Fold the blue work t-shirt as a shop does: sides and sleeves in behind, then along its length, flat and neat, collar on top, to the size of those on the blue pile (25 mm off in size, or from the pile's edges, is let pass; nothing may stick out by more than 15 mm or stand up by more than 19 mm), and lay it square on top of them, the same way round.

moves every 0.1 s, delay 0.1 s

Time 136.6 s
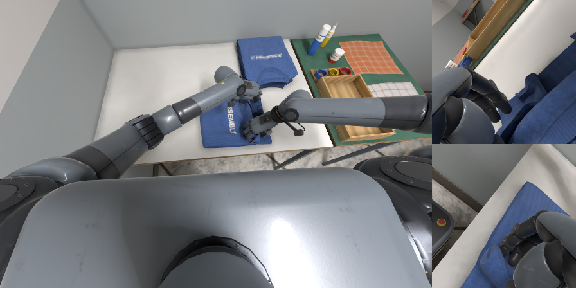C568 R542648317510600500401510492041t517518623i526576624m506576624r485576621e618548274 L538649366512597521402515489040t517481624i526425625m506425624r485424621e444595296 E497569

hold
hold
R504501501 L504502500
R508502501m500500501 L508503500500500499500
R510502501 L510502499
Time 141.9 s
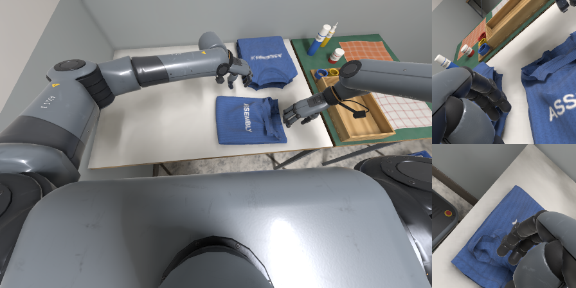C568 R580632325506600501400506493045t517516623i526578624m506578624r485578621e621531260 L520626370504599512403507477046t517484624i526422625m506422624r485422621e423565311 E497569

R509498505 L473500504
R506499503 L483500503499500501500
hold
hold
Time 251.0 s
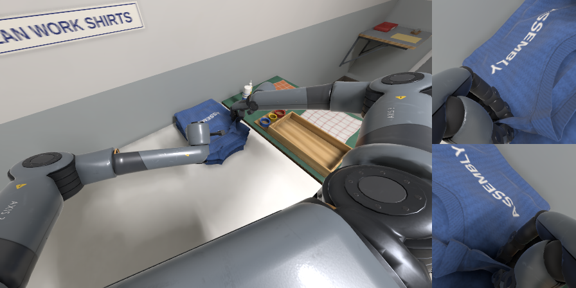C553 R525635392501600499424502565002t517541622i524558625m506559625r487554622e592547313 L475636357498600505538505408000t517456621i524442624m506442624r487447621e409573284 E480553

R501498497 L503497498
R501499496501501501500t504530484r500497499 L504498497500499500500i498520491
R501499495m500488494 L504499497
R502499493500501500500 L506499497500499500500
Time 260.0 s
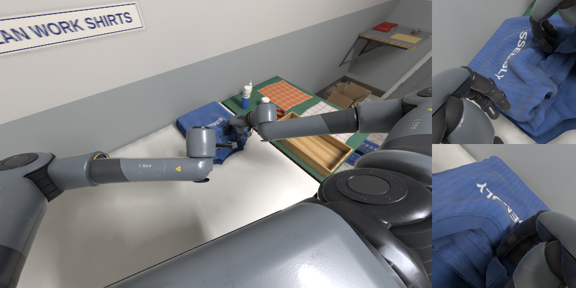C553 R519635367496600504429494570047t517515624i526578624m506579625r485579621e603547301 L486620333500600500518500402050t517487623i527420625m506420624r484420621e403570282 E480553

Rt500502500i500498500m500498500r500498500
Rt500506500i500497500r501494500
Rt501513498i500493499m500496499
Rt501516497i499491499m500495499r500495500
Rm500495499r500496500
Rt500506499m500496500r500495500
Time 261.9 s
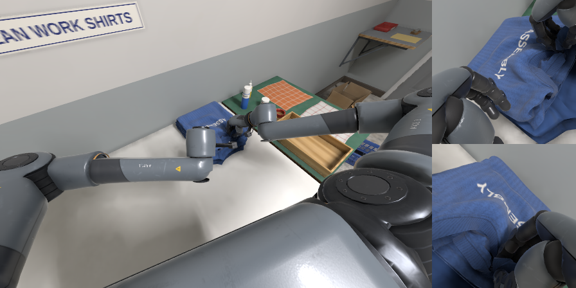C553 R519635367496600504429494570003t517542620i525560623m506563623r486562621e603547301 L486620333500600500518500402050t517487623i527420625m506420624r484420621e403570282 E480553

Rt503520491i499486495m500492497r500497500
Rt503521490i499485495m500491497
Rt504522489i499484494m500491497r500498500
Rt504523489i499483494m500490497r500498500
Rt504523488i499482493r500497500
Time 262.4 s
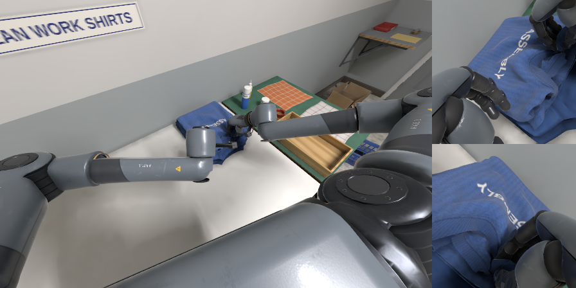C553 R519635367496600504429494570000t517543620i525559624m506560624r486558621e603547301 L486620333500600500518500402050t517487623i527420625m506420624r484420621e403570282 E480553

Rt504524488m500490496
Rm500489496r500497500
Ri498481492
Rt504525487
hold
Rm500489495
Ri498480492r500499500
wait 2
Rt505526487r500498499
R500500500
R500498500i498480491
R501496500m500488495
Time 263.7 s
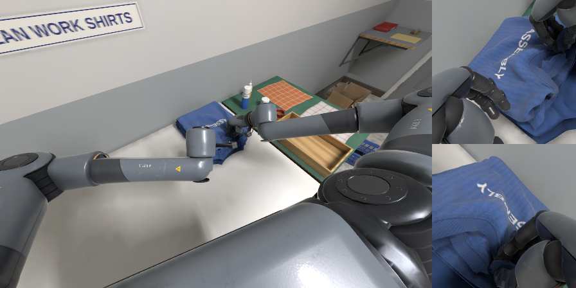C553 R519635367496600504429494570000t516544621i525559625m506559625r487554621e603547301 L486620333500600500518500402050t517487623i527420625m506420624r484420621e403570282 E480553

R501495500t505526486i498479491
R501494500
R501494500r500498500
R502495500
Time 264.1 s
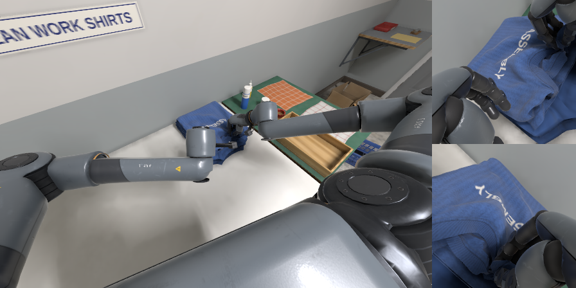C553 R519633367496600504429494570000t516544621i525559625m506559625r487554621e603546301 L486620333500600500518500402050t517487623i527420625m506420624r484420621e403570281 E480553

R503496500
R504497500
R505498501
R505498501
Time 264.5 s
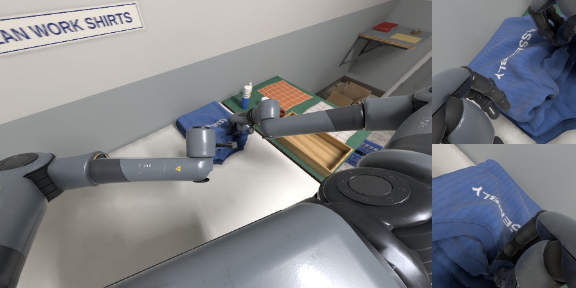C553 R520631367496600504429494570000t516544621i525559625m506559625r487553621e604544300 L486620333500600500518500402050t517487623i527420625m506420624r484420621e403570281 E480553

R505499500
R504500500
R502500500
hold
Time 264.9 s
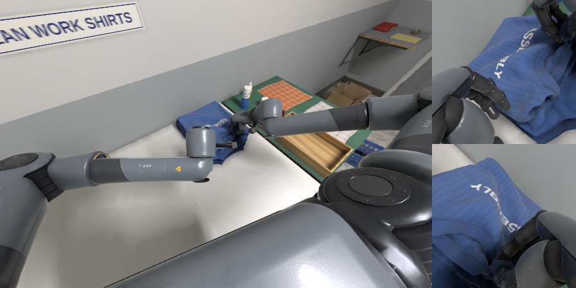C553 R522631368496600504429494570000t516544621i525559625m506559625r487553621e604543299 L486620333500600500518500402050t517487623i527420625m506420624r484420621e403570282 E480553

hold
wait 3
R502500500
R503500500
R505500500
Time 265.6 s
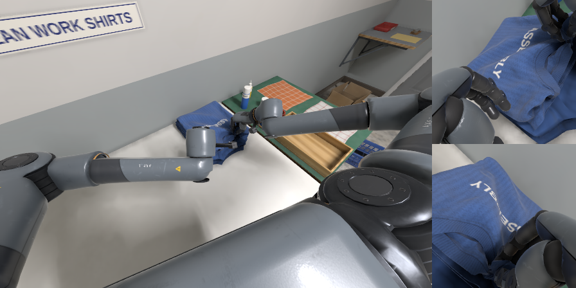C553 R523631368496600504429494570000t516544621i525559625m506559625r487553621e605543299 L486620333500600500518500402050t517487623i527420625m506420624r484420621e403570281 E480553

R505500500
R505500500
R506500500
R506501500
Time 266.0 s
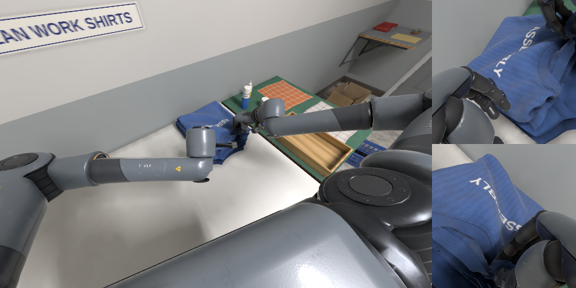C553 R525631368496600504429494570000t516544621i525559625m506559625r487553621e605542298 L486620333500600500518500402050t517487623i527420625m506420624r484420621e403570281 E480553

R506501499500499500500
R506501500
R505502500500498500500
R505503500
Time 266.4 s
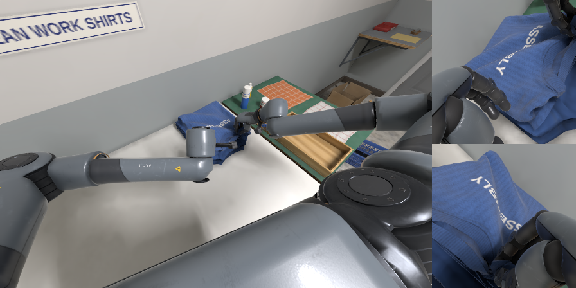C553 R527631368496600504428494570000t516544621i525559625m506559625r487553621e606541297 L486620333500600500518500402050t517487623i527420625m506420624r484420621e403570282 E480553

R505502500499499499500
R504502500
R503502500500499500500
hold
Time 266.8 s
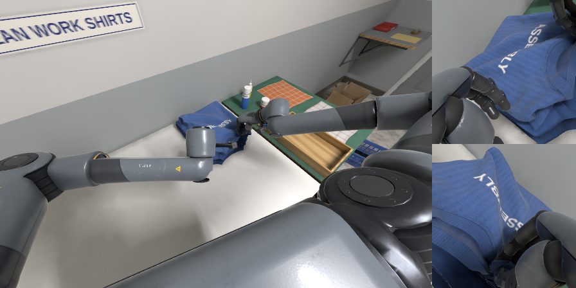C553 R529632368496600503427495568000t516544621i525559625m506559625r487553621e606541297 L486620333500600500518500402050t517487623i527420625m506420624r484420621e403570281 E480553

hold
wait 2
R498500500
R497500500
R496500501
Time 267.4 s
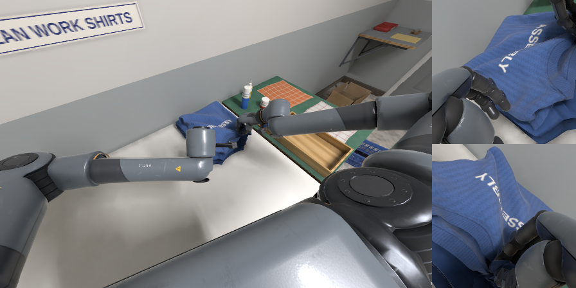C553 R529633368496600504427494568000t516544621i525559625m506559625r487553621e606541297 L486620333500600500518500402050t517487623i527420625m506420624r484420621e403570282 E480553

R495501501
R493501501
R493501501
R492500501 L499500500
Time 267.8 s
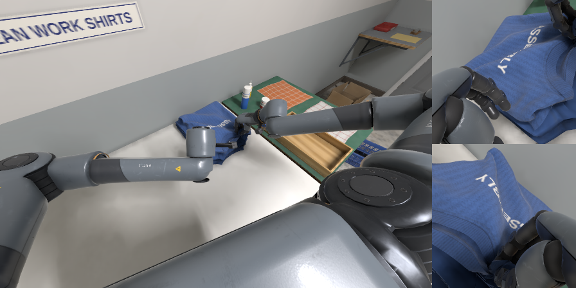C553 R527633368496600504427495568000t516544621i525559625m506559625r487553621e605542298 L486620333500600500518500402050t517487623i527420625m506420624r484420621e403570282 E480553

R493500501
R494500501
R494501501
R495501501
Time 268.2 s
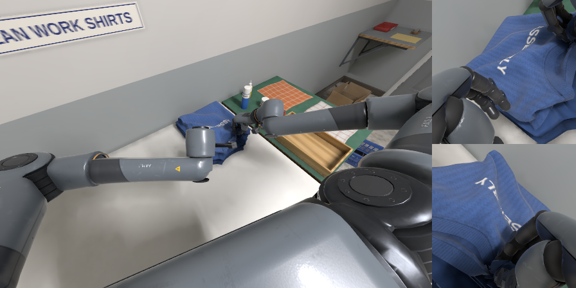C553 R524633369496600504427495568000t516544621i525559625m506559625r487552621e604543300 L486620333500600500518500402050t517487623i527420625m506420624r484420621e403570281 E480553

R496500501
hold
R499500500
hold
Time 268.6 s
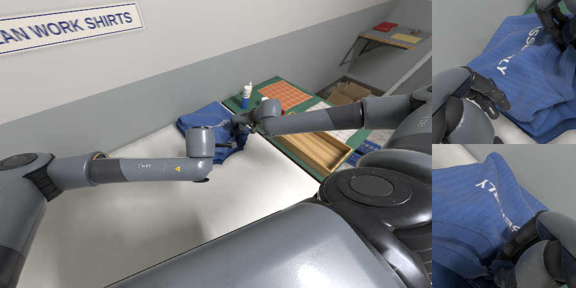C553 R522633369496600504427495568000t516544621i525559625m506559625r487552621e603544301 L486620333500600500518500402050t517487623i527420625m506420624r484420621e403570281 E480553

hold
L498498505r500501500e499495501
L496497510500499500500t500496500i500502500m500501500e499493502
L494497514t500498500m500502500
L493497516500498500500t500495500i500503500m500501500r500502500
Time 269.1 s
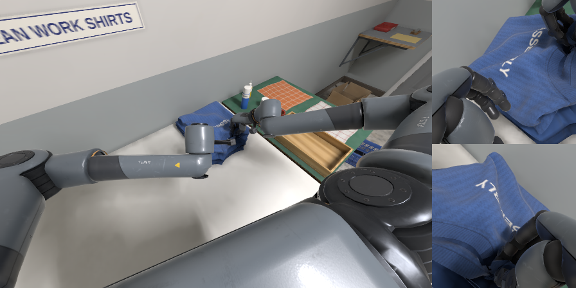C553 R522633369496600504427495568000t516544621i525559625m506559625r487552621e603544301 L485619335500600500519500402048t517485623i527421625m506420624r485421621e403568282 E480553

L492496518t500499500m500502500
L492496519501498500500t500496500i500502500m500501500r500503500
L491497521501498500500t501490499i500506500m500503500
L491497522500498500500t500498500i500503500m500504500r500503500
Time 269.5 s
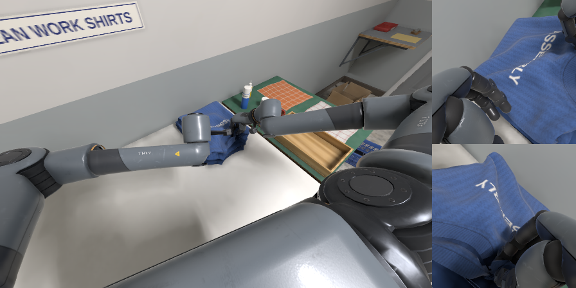C553 R522633369496600504427495568000t516544621i525559625m506559625r487552621e603544301 L481618344500600500522500402043t517482623i526423625m506422624r485423621e403567282 E480553

L490497524500498499500t500497500i500503500m500502500
L490498525500498499500t500503500m500501500r500502500e502494503
L490499526500497500500t500499500i500501500r500502500
L490499526500497500500t500495499i500503499m500501500r500503500
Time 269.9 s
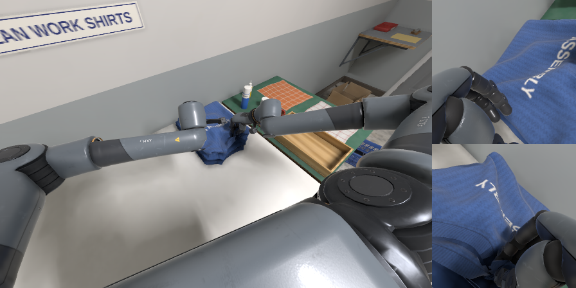C553 R522633369496600504427495568000t516544621i525559625m506559625r487552621e603544301 L477617354500600500524499403036t517479623i526427625m506425624r485425621e404565283 E480553

L490499526500496500500t500501500i500499500
L491500526500495500500t500496500i500503500m500502500r500503500
L491501526500494500500t500501501i500500501
L492501526500494500500t500499500i500503500m500504500r500502500
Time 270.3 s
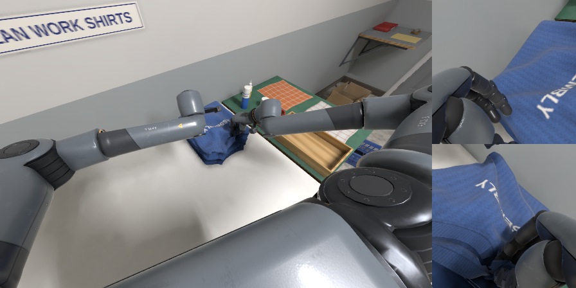C553 R522633369496600504427495568000t516544621i525559625m506559625r487552621e603544300 L473617365500600499531499405032t517476623i526428624m506426624r485429621e408564286 E480553

L492502525500495500500m500504500e513497507
L493502523500495499500t500495499i500503499m500501500r500502500e513496507
L493503522500495499500t500499500i500502500m500501500
L493503521500495500500t500499500i500501500r500502500
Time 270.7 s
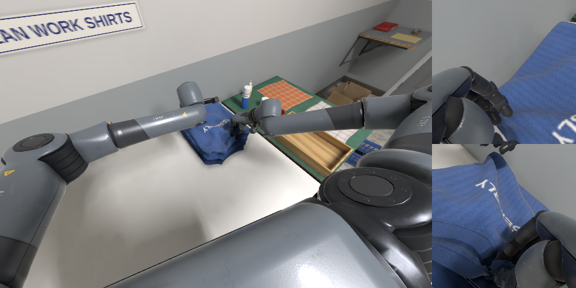C553 R522633369496600504427495568000t516544621i525559625m506559625r487552621e603544300 L470618376501600498538497408027t517474623i526431624m506429624r485431621e414563289 E480553

L494503519500496500500t501492498i500505499m500503499
L495503517500496500500t500499500i500502500m500504500r500502500
L496503515500497500500t500497500m500501500
L496502513500497500500t499504502m500500501
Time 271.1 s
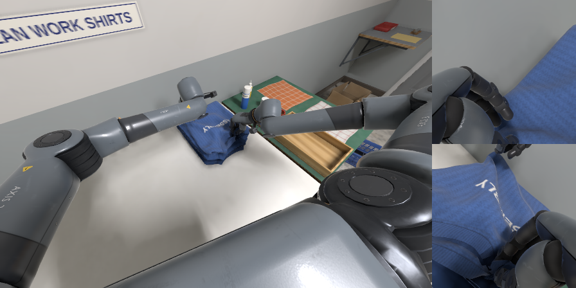C553 R522633369496600504427495568000t516544621i525559625m506559625r487552621e603544300 L468620384501600497544496410020t517470622i525434624m506432624r486433621e421564291 E480553

L498501507t500499500i500501500m500500501
L500500502t501491498i500506499m500503500
Lt500499500i500499500m500501500
Lt500503501i500498501m500501500
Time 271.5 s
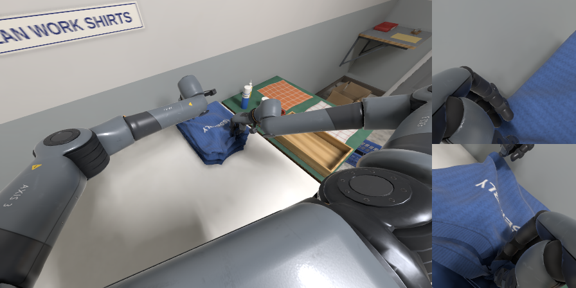C553 R522633369496600504427495568000t516544621i525559625m506559625r487552621e603544300 L467620387502600497546496411016t518467622i525437624m506433625r486433621e424564292 E480553

L499500500
L500503501
L500505501
L500507501
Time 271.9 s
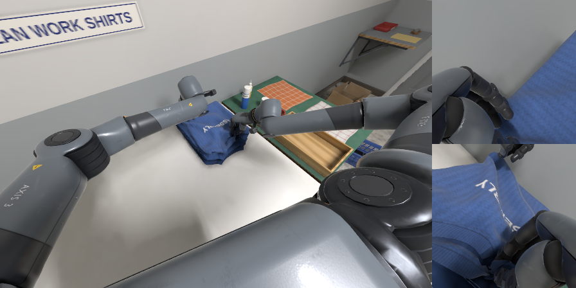C553 R522633369496600504427495568000t516544621i525559625m506559625r487552621e603544300 L467621387502600497546496411022t517472624i525433625m506433625r486433621e425564292 E480553

L499508502
L499509502
L500509502
L499509503499500499500
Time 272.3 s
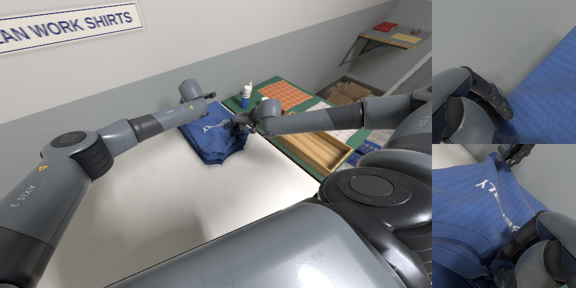C553 R522633369496600504427495568000t516544621i525559625m506559625r487552621e603544300 L467624388501600497546496411023t517472624i525433625m506433625r486433621e426565292 E480553

L497509503
L496509503
L497509503
L495509503500500500500
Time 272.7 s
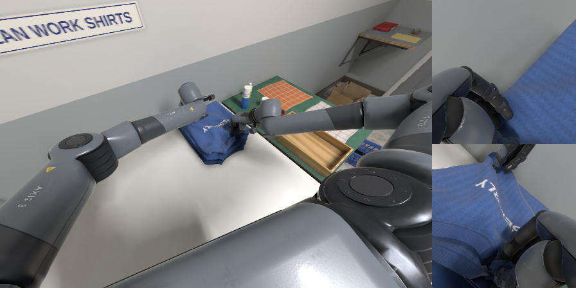C553 R522633369496600504427495568000t516544621i525559625m506559625r487552621e603544300 L466628389502600496546495411023t517472624i525433625m506433625r486433621e428567292 E480553

L494509503
L492509504
L491509505
L491508505
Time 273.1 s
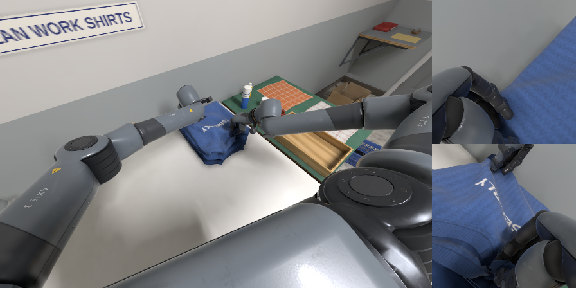C553 R522633369496600504427495568000t516544621i525559625m506559625r487552621e603544300 L463632391502600495546495411023t517472624i525433625m506433625r486433621e429569292 E480553

L491506505
L490504505
L489504505
L489503505
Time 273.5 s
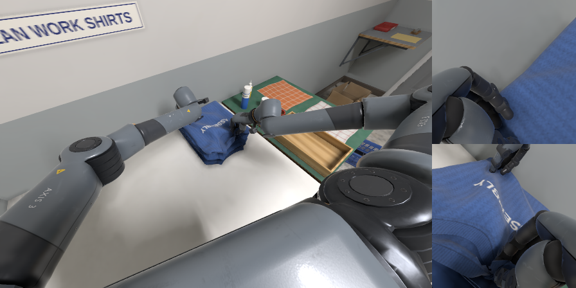C553 R522633369496600504427495568000t516544621i525559625m506559625r487552621e603544301 L459635393502600495546495411022t517473624i525433625m506434625r486434621e431570292 E480553

L490502504
L490501504t499500500
L490501504
L491500504i500499500
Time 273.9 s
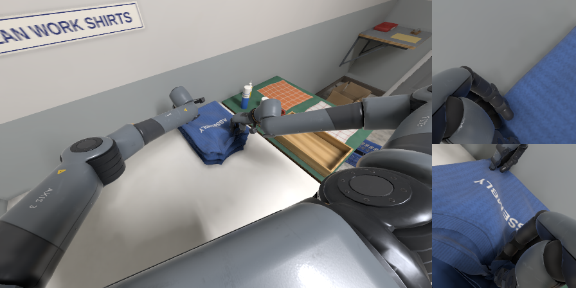C552 R522633369496600504427494568000t516544621i525559625m506559625r487552621e603544301 L455635395502600495546495411022t517473624i525434625m506434625r486434621e431570292 E480553

L493500503m500499500
L493501503
L494501503
Li500498500
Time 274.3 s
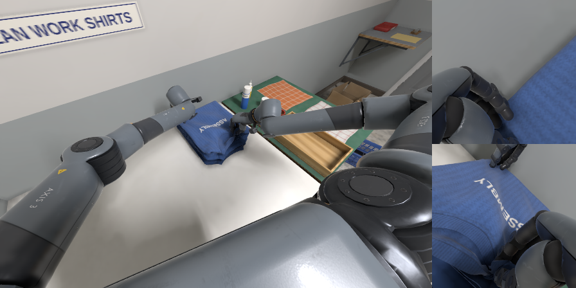C553 R522633369496600504427494568000t516544621i525559625m506559625r487552621e603544301 L452636396502600495546495411022t516473624i525435625m506434624r486434621e431570292 E480553

hold
hold
hold
Li500498500
hold
hold
hold
Li500498501
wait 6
Li500499501
hold
hold
Li500499500
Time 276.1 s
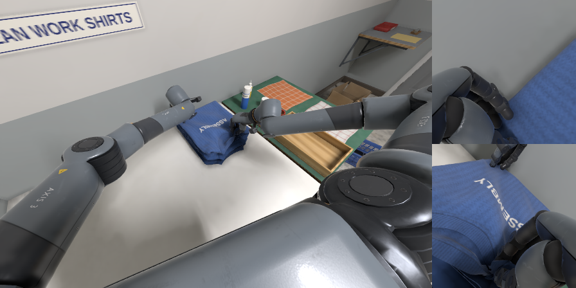C552 R522633369496600504427494568000t516544621i525559625m506559625r487552621e603544301 L452635397502600496546495411022t516473624i525434625m506434625r486434621e432570292 E480553

Lm500500501
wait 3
Li500498500m500499500
hold
hold
R500500500498500497500
R500501500496500495500t504522489i499482492m500490495r500501500e493493508 Lm500499500
R501501499495500494500t502507498i499492497m500496498r500505500
R502500499495500494500t501494502i500499499m500500499r499507500 Lm500500499
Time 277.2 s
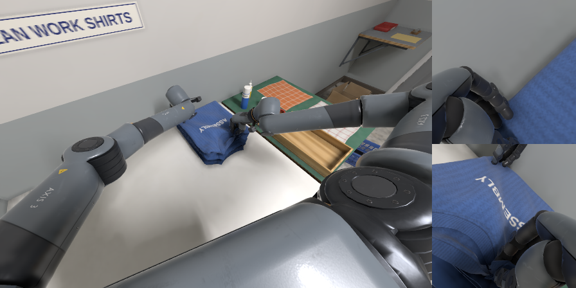C552 R522633369499600501427499568000t516544621i525559625m506559625r487552621e602543302 L452635397502600496546495411023t516473624i525433625m506433625r486434621e432570292 E480553

R502500498494500494500t501484503i501507500m500507500r499508499 L500501500
R502500497494500494500t501489502i500502500m500502499r500504500
R502499498495500494500t500485501i501508500m500507500r499507500
R502499498495500494500t500496500i500504500m500503500r500504500
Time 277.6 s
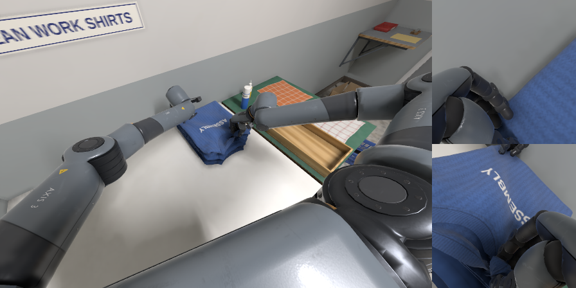C552 R524633368508599492427511567014t517532624i525562624m506563625r486560621e600541305 L452636397502600496546495411023t516473624i525433625m506433624r486434621e432570292 E480553

R502498498495500494500t500494500i501510500m500509500r499508500 L500501500m500500501
R502498499495500494500t500499500i501506500m500505500r500504500 Lt501500500
R502497499495500494500t500494500i501510500m500509499r499508500
R502497498495500494500t500497500i501506500m500505499r500503500
